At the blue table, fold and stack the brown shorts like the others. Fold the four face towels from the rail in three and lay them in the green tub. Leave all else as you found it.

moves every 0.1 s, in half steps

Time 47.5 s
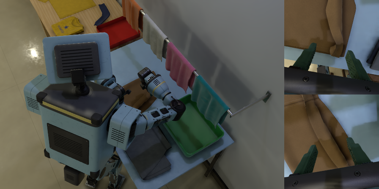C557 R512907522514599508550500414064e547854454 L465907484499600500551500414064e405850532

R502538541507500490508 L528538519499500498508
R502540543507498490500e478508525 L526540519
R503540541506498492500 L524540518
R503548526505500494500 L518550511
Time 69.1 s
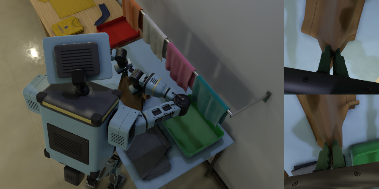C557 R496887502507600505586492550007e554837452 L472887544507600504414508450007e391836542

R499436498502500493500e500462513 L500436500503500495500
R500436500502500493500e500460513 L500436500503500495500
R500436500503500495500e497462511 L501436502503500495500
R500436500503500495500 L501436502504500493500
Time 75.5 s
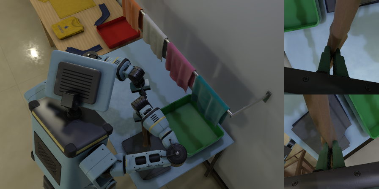C557 R507862436518598502598482511007e540818372 L502862484517599502402517489007e426823519

B496499492
B496499492
B496499492
B496499492
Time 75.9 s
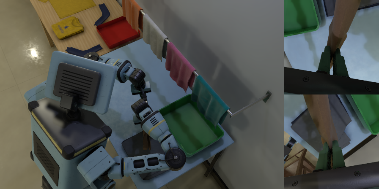C557 R507862432518598502598482509007e539818367 L503862480517598501402517492007e428823517

B496499492
B496499491
B495499491
L500500500 B501500503
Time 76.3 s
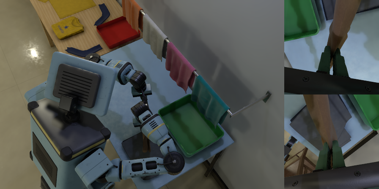C557 R507862428518598501598482506007e537818362 L504862476517599501402517494007e430823515

hold
hold
hold
hold
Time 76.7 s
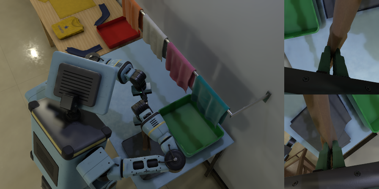C557 R507862430518598501598482507007e538818364 L504862478517599501402517493007e429824516

hold
hold
hold
hold
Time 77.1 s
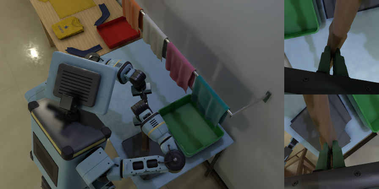C557 R507862430518598501598482507007e538818364 L504862478517599501402517493007e429824516

hold
hold
L500500500
hold
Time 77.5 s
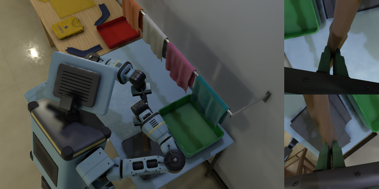C557 R507862430518598501598482507007e538818364 L504862478517598501402517493007e429824516

hold
hold
B500500501
B502500504
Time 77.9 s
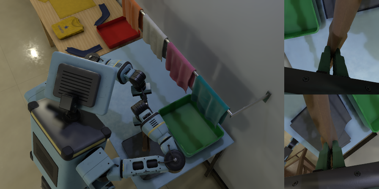C557 R507862430518598501598482508007e538818364 L504862478517598501402517493007e429824516

B504501507
B504501509
B503501507
B499500497
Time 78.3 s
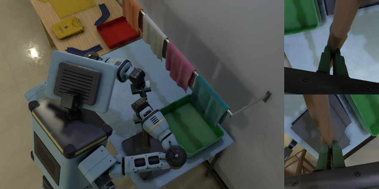C557 R507862434518598502598482510007e539818368 L503862482517599501402517490007e427824518

hold
hold
hold
hold
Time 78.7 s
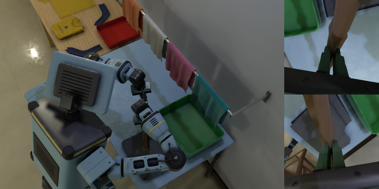C557 R507862432518598502598482509007e539818366 L503862480517598501402517491007e428824517

hold
hold
hold
hold
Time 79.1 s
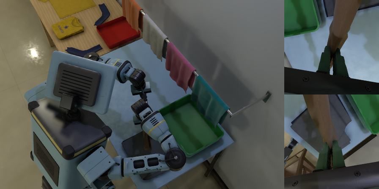C557 R507862432518598502598482509007e539818367 L503862480517598501402517491007e428824517

hold
hold
hold
hold
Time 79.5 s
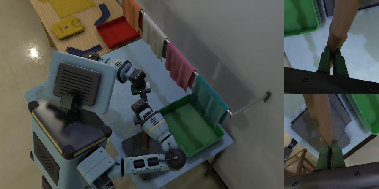C557 R507862432518598502598482509007e539818367 L503862480517598501402517491007e428824517

hold
hold
hold
hold
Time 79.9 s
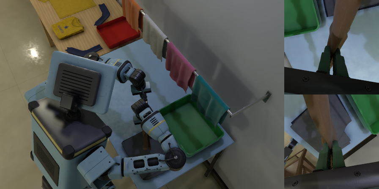C557 R507862432518598502598482509007e539818367 L503862480517598501402517491007e428824517

hold
hold
hold
hold
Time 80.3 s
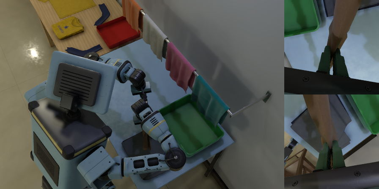C557 R507862432518598502598482509007e539818367 L503862480517598501402517491007e428824517

hold
hold
hold
hold
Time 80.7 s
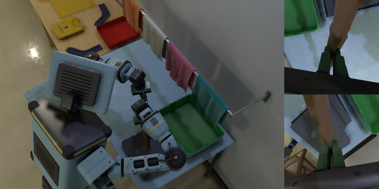C557 R507862432518598502598482509007e539818367 L503862480517598501402517491007e428824517

hold
hold
hold
hold
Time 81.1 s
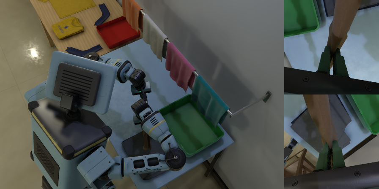C557 R507862432518598502598482509007e539818367 L503862480517598501402517491007e428824517

hold
hold
B499501497
B495503486
B490507469
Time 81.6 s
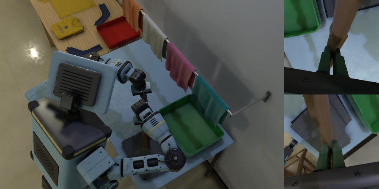C557 R507862431517598501598483507007e537818364 L504863479517599501402517493007e429824517

B485512453
B482515442
B480517435
B480518434
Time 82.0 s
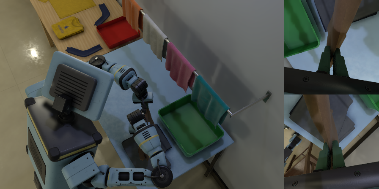C557 R501862413518598498598482491007e520818343 L506862461517599498402517510007e439824511

B480517437
B483514445
B487511456
B492507472
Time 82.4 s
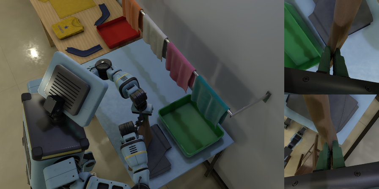C557 R491862397517598496595482474007e498818325 L505862443517598495405517526007e447824504

B497502488
hold
hold
hold
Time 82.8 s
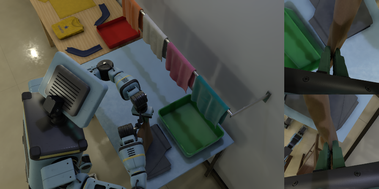C557 R491862395517598495594482472007e496818323 L505862441516599495406517528007e449824503

hold
hold
hold
hold
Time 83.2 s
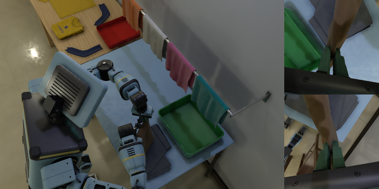C557 R491862395517598495594482472007e496818323 L505862441517598495406517528007e449824503

hold
hold
hold
hold
